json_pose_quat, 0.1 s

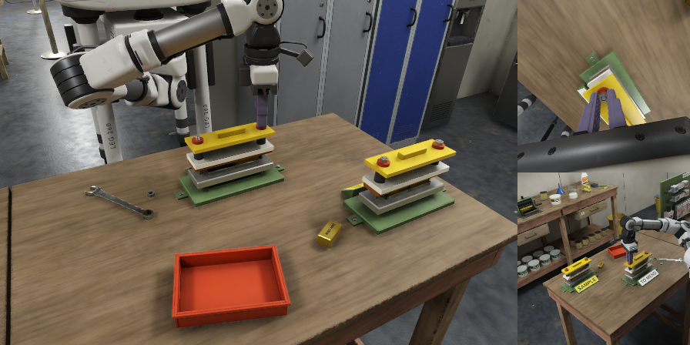R 620 101 998, 1 0 -100, 93 -38 1, 13. Base. Camera 1266 -254 1343, -74 40 -55, 47 88 1
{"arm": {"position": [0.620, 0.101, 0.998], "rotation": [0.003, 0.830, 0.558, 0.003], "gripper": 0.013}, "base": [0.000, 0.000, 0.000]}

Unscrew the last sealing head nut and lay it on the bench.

{"arm": {"position": [0.619, 0.101, 0.997], "rotation": [0.005, 0.667, 0.745, 0.002], "gripper": 0.008}}
